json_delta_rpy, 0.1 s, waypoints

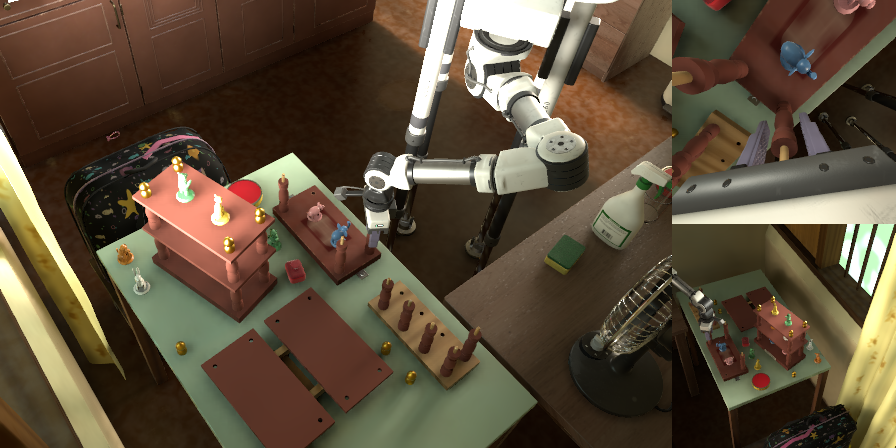R 575 -159 97, 0 0 -100, -91 -40 0, 42. Base. Camera 1466 -3 1276, -59 -17 -79, -33 94 5

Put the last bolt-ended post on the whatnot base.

{"arm": {"position": {"x": 0.0, "y": 0.0, "z": 90.0}, "rotation": {"roll": -0.1, "pitch": 0.1, "yaw": 0.1}, "grip": 0.39}, "base": {"forward": 0.4, "left": -0.1, "turn_left": 0.0}}
